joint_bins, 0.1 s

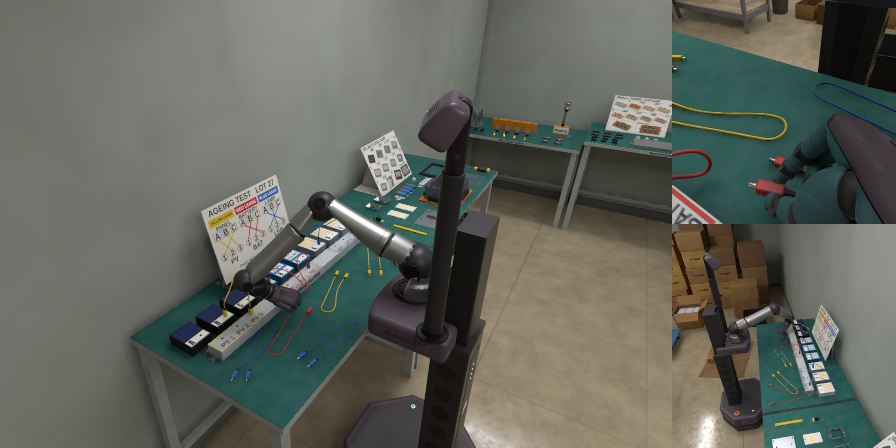R joints -6 69 37 75 -46 101 -127, 471 96 48, 16 -58 -80, -97 -25 -1, 0, tips 15 36 125, 16 58 127, 7 44 67, -10 40 59, -21 40 54. Torso joints 687. Base. Camera -328 1086 1040, 47 -75 -47, -85 -53 0

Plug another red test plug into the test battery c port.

128 128 128 128 128 128 128 0 128 128 128 128 128 128 128 129 127 128 128 128 128 128 128 128 128 128 128
